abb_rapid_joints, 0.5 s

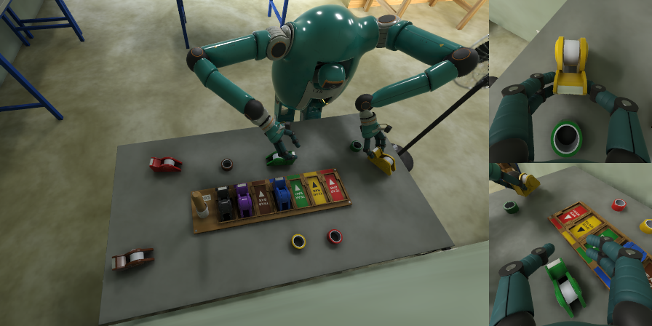R joints 17 90 -17 126 103 -28 62, 432 -238 137, 49 65 -58, 81 -58 5, 48, tips 0 -33 145, 12 32 146, -12 32 147. L joints 109 41 -112 124 -128 86 54, 454 150 60, 59 32 -74, 48 -88 0, 38, tips 0 28 145, 12 -28 146, -12 -28 146. Torso joints 473. Base. Camera 872 -544 879, -49 12 -87, 19 98 3
T_ROB_R: MoveAbsJ [16.8,90.3,-16.7,125.9,103.5,-28.0,62.2], vmax, fine, tool0;
T_ROB_R: g_MoveTo 47.6;
T_ROB_R: Set_thumb [0.0,-33.1,145.0];
T_ROB_R: Set_index [11.5,31.5,146.2];
T_ROB_R: Set_middle [-11.5,31.6,146.6];
T_ROB_L: MoveAbsJ [109.3,41.4,-112.3,124.5,-127.7,86.3,53.7], vmax, fine, tool0;
T_ROB_L: g_MoveTo 38.4;
T_ROB_L: Set_thumb [0.0,27.5,144.8];
T_ROB_L: Set_index [11.5,-28.0,146.3];
T_ROB_L: Set_middle [-11.5,-27.9,146.2];
Set_torso [473.3];
Set_base [0.0,0.0,0.0];

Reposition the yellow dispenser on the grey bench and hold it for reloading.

T_ROB_R: MoveAbsJ [55.5,68.2,-39.9,123.4,74.9,-64.8,84.8], vmax, fine, tool0;
T_ROB_R: g_MoveTo 53.7;
T_ROB_R: Set_thumb [0.0,-36.1,145.0];
T_ROB_R: Set_index [11.5,34.7,146.1];
T_ROB_R: Set_middle [-11.5,34.6,146.6];
T_ROB_L: MoveAbsJ [110.7,39.7,-111.9,126.1,-135.5,76.7,41.5], vmax, fine, tool0;
T_ROB_L: g_MoveTo 23.6;
T_ROB_L: Set_thumb [0.0,3.0,136.0];
T_ROB_L: Set_index [11.5,-8.0,140.4];
T_ROB_L: Set_middle [-11.5,-9.0,140.4];
Set_torso [474.1];
